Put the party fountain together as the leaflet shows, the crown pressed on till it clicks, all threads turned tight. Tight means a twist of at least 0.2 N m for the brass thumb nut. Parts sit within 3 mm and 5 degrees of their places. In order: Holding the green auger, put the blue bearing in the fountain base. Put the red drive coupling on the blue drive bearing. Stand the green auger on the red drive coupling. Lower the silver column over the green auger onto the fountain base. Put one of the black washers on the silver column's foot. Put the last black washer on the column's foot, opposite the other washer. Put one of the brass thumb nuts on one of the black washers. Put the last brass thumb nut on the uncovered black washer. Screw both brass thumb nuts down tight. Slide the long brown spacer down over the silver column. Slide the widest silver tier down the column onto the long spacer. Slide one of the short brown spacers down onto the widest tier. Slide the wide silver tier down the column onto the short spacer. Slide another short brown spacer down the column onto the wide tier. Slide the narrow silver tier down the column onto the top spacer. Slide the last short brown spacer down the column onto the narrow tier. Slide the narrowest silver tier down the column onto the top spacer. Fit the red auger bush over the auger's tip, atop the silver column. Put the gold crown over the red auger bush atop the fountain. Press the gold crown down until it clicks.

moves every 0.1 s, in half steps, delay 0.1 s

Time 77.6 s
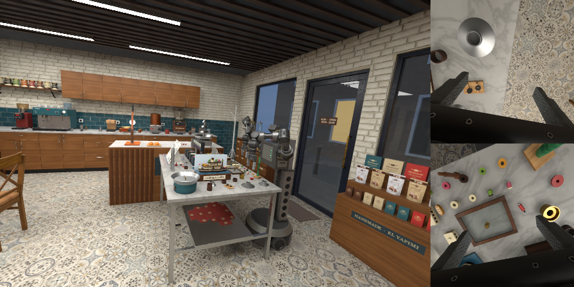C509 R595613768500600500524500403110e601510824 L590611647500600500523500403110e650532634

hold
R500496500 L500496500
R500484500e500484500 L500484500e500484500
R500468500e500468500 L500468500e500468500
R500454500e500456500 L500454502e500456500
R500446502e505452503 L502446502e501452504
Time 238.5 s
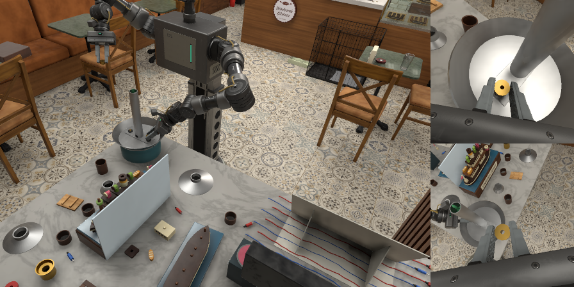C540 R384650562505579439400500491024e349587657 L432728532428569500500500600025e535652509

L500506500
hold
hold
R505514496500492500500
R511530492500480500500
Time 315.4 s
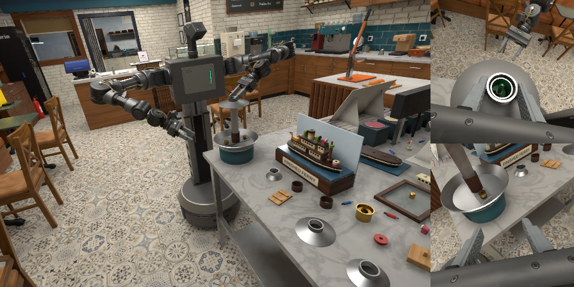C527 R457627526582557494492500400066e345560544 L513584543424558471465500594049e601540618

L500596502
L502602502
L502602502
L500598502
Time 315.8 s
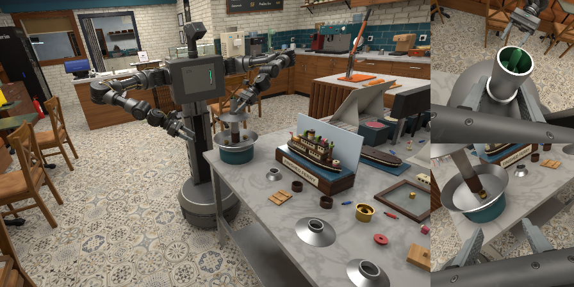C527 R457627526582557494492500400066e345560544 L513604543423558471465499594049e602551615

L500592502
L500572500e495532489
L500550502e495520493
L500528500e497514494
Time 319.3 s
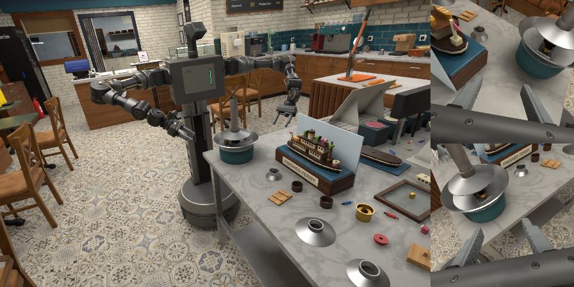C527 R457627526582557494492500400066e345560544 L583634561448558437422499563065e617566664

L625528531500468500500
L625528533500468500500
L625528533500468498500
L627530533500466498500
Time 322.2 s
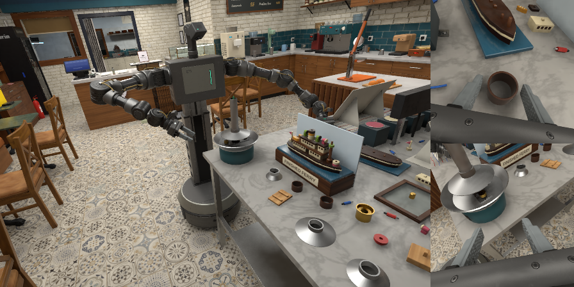C527 R457627526582557494492500400066e345560544 L662666574500557418400500499065e612589658

L500500500
hold
hold
hold
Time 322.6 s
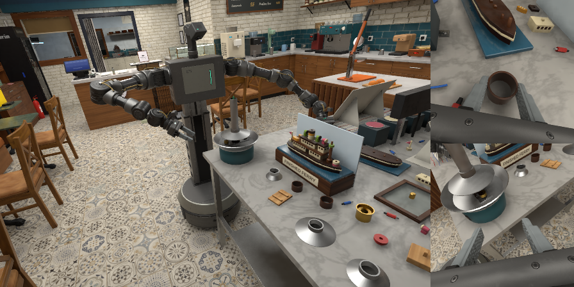C527 R457627526582557494492500400066e345560544 L662666574500557418400500499047e612589658

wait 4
L500502500
hold
hold
L500486500
L498466498
L485438492
L466424484
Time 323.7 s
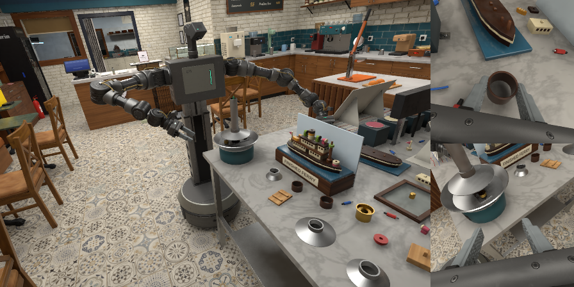C527 R457627526582557494492500400066e345560544 L662663574500557418400500499047e613586659

L440414473
L421414466500502500500
L410412461
L408412459
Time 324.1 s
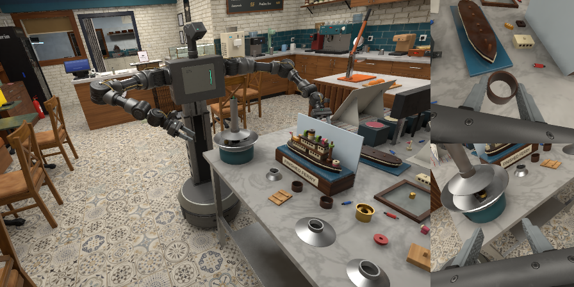C527 R457627526582557494492500400066e345560544 L651647569501557418400500499047e616572669

L408412459
L408412461
L407412465500502502500
L405410467
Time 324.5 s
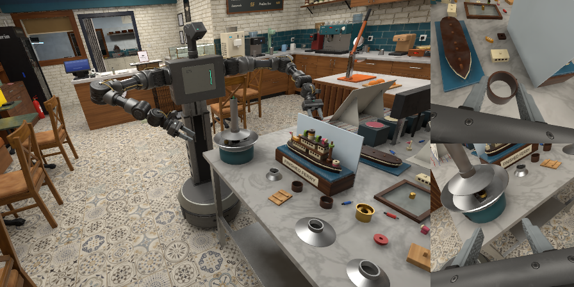C527 R457627526582557494492500400066e345560544 L633629561501557418400500500047e616565675

L408412471
L406412473
L404414476
L402412476e500460466
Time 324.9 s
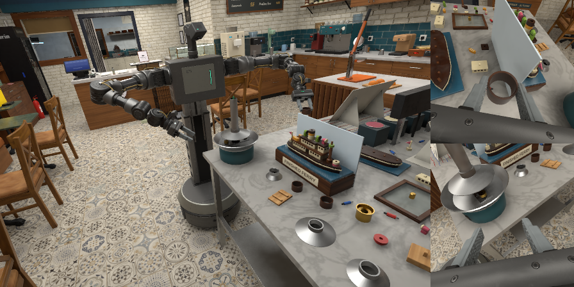C527 R457627526582557494492500400066e345560544 L614611555500558418400500500047e617561674

L404412476e500454454
L404412474e497448444
L402416474
L402414476
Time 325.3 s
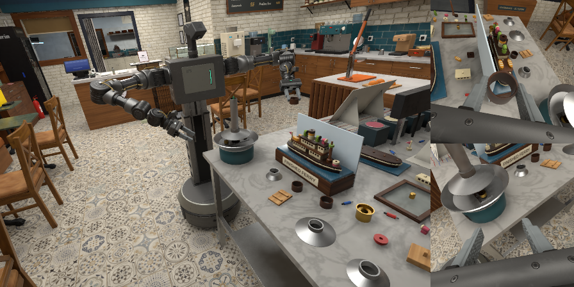C527 R457627526582557494492500400066e345560544 L594593550499557418400500500047e617552666

L402414476
L402414476
L402416474500498500500e464414418
L404416474e452406421
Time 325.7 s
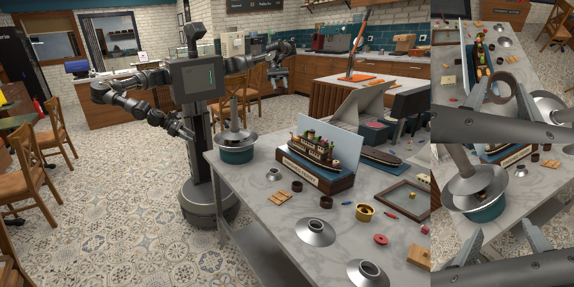C527 R457627526582557494492500400066e345560544 L574575546500557418400500501047e613539650

L410422477e447410432
L419428480
L440446485
L463466491
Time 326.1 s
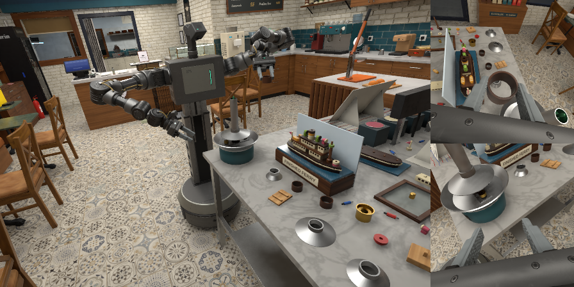C527 R457627526582557494492500400066e345560544 L555560541500558418400500500047e603521636

L483484496
hold
hold
hold
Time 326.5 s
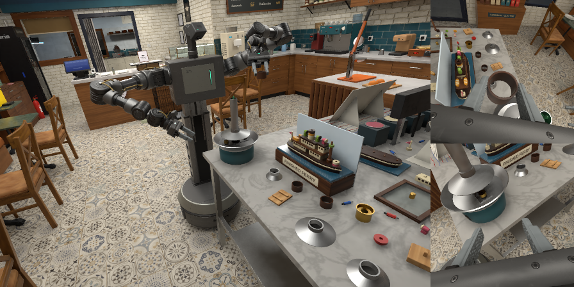C527 R457627526582557494492500400066e345560544 L550555540500558418400500500047e599517633

hold
R500496500 L500496500
R500482500e500482500 L500484500e498480500
R500464500e500464500 L500466500e498462500
R500450502e498452500 L500450502e498452500
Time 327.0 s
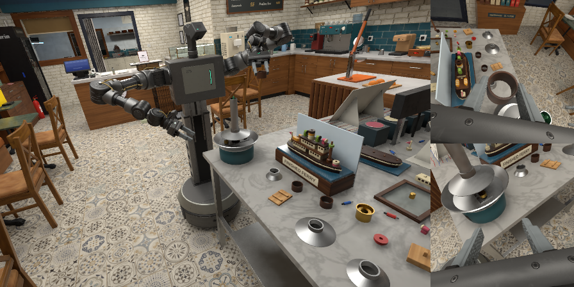C527 R457626526582557494492501400066e345559544 L550554540500558418400500500047e599516633

R498446502e498452502 L500444502e498452500
R500446500e498452502 L500446502e498452500
R500452500e500452500 L500452500e498452500
R500464500e502458498 L500464500e500458498
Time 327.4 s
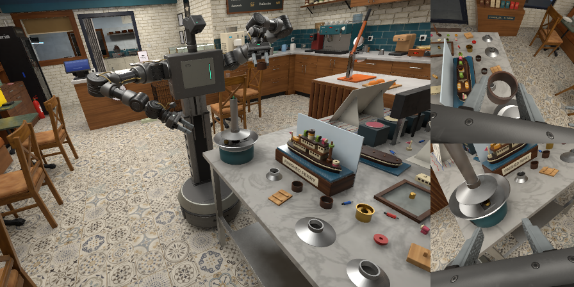C527 R457615526582557494492500400066e344549544 L550543540500557418400500500047e599505633

R500476500e504470498 L500478500e501470496
hold
R500500500 L500500500
hold
